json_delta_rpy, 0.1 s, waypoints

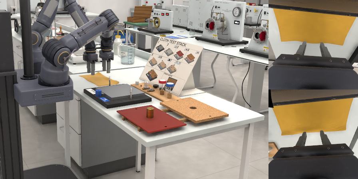R 482 114 57, 0 0 -100, -2 100 0, 48. L 376 112 56, 1 0 -100, 2 -100 0, 48. Base. Camera -488 -1898 593, 48 83 -28, 87 -50 2

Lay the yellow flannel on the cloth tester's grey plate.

{"right": {"position": {"x": -0.4, "y": -3.4, "z": -14.2}, "rotation": {"roll": 0.1, "pitch": 0.0, "yaw": -0.3}}, "left": {"position": {"x": 0.5, "y": -2.4, "z": -14.2}, "rotation": {"roll": 0.0, "pitch": 0.1, "yaw": -0.3}, "grip": 0.44}, "base": {"forward": 0.1, "left": 0.4, "turn_left": 0.0}}
